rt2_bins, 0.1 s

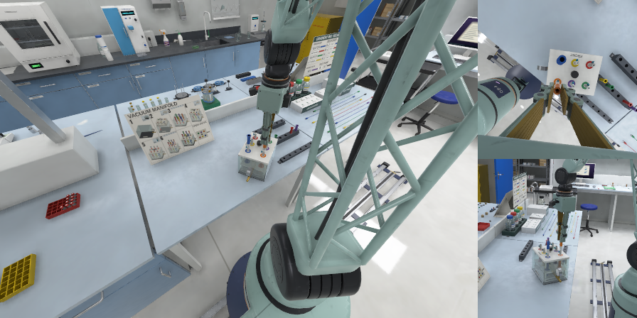R 439 -224 266, 1 0 -100, 56 -83 1, 18. Base. Head -33 48. Camera 47 168 727, 57 -36 -74, -54 -84 0

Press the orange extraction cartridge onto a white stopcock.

0 128 128 125 128 128 128 255 128 128 128 128 128
